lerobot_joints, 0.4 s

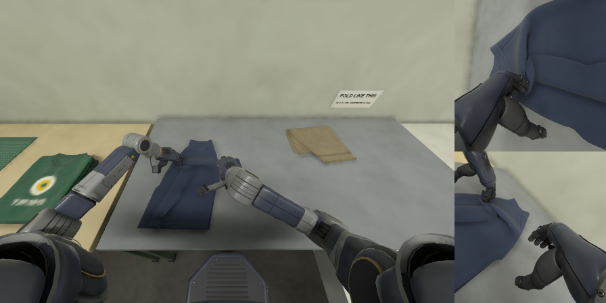R joints 22 33 -78 118 -1 -90 48, 417 14 977, 16 4 -99, 95 26 17, 75, tips 15 2 124, 21 91 125, 4 92 125, -13 92 122, -27 91 109. L joints 59 56 -82 82 -119 69 141, 521 281 881, 0 31 -95, -57 78 26, 84, tips 15 3 125, 20 -97 125, 3 -96 125, -13 -97 122, -27 -95 107. Torso joints 636. Base. Head 0 50. Camera 110 1 1493, 64 0 -77, 0 -100 0
{"right_j1.pos": 22.3, "right_j2.pos": 32.6, "right_j3.pos": -78.1, "right_j4.pos": 117.9, "right_j5.pos": -1.4, "right_j6.pos": -90.3, "right_j7.pos": 48.1, "right_grip.pos": 78, "right_thumb_x.pos": 14.8, "right_thumb_y.pos": 2.0, "right_thumb_z.pos": 124.1, "right_index_x.pos": 21.4, "right_index_y.pos": 91.5, "right_index_z.pos": 125.4, "right_middle_x.pos": 3.7, "right_middle_y.pos": 91.7, "right_middle_z.pos": 124.9, "right_ring_x.pos": -12.7, "right_ring_y.pos": 91.8, "right_ring_z.pos": 121.9, "right_little_x.pos": -27.0, "right_little_y.pos": 90.9, "right_little_z.pos": 108.5, "left_j1.pos": 58.8, "left_j2.pos": 56.3, "left_j3.pos": -82.3, "left_j4.pos": 82.5, "left_j5.pos": -119.4, "left_j6.pos": 68.6, "left_j7.pos": 141.3, "left_grip.pos": 88, "left_thumb_x.pos": 14.7, "left_thumb_y.pos": 2.8, "left_thumb_z.pos": 124.6, "left_index_x.pos": 20.3, "left_index_y.pos": -97.1, "left_index_z.pos": 125.5, "left_middle_x.pos": 3.5, "left_middle_y.pos": -96.2, "left_middle_z.pos": 125.2, "left_ring_x.pos": -12.7, "left_ring_y.pos": -96.6, "left_ring_z.pos": 122.0, "left_little_x.pos": -27.1, "left_little_y.pos": -94.8, "left_little_z.pos": 107.0, "t1.pos": 636.0, "forward.pos": 0.0, "left.pos": 0.0, "turn_left.pos": 0.0, "pan.pos": 0.1, "tilt.pos": 49.8}

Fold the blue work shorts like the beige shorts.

{"right_j1.pos": 22.3, "right_j2.pos": 32.6, "right_j3.pos": -78.1, "right_j4.pos": 117.9, "right_j5.pos": -1.4, "right_j6.pos": -90.4, "right_j7.pos": 48.1, "right_grip.pos": 78, "right_thumb_x.pos": 14.8, "right_thumb_y.pos": 1.7, "right_thumb_z.pos": 124.1, "right_index_x.pos": 21.3, "right_index_y.pos": 91.0, "right_index_z.pos": 125.4, "right_middle_x.pos": 3.7, "right_middle_y.pos": 91.9, "right_middle_z.pos": 124.9, "right_ring_x.pos": -12.7, "right_ring_y.pos": 92.0, "right_ring_z.pos": 121.8, "right_little_x.pos": -27.5, "right_little_y.pos": 93.4, "right_little_z.pos": 107.8, "left_j1.pos": 60.0, "left_j2.pos": 55.4, "left_j3.pos": -82.0, "left_j4.pos": 82.4, "left_j5.pos": -118.6, "left_j6.pos": 67.5, "left_j7.pos": 139.7, "left_grip.pos": 81, "left_thumb_x.pos": 14.7, "left_thumb_y.pos": -2.2, "left_thumb_z.pos": 124.6, "left_index_x.pos": 20.9, "left_index_y.pos": -93.7, "left_index_z.pos": 125.4, "left_middle_x.pos": 4.5, "left_middle_y.pos": -94.2, "left_middle_z.pos": 125.2, "left_ring_x.pos": -12.7, "left_ring_y.pos": -90.6, "left_ring_z.pos": 122.0, "left_little_x.pos": -27.1, "left_little_y.pos": -92.8, "left_little_z.pos": 108.0, "t1.pos": 636.0, "forward.pos": 0.0, "left.pos": 0.1, "turn_left.pos": 0.0, "pan.pos": 0.2, "tilt.pos": 49.8}
